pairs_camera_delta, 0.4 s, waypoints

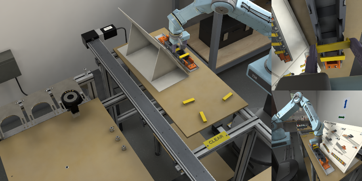R 212 -222 1861, 3 71 71, 87 -37 33, 58. Base. Camera 1272, -7 -68 -73

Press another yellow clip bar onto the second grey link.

position x=-2 y=+8 z=+7 rotation rx=+0.1 ry=+1.1 rz=-1.2 grip=-9 | base forward=+0 left=+0 turn_left=+0.0
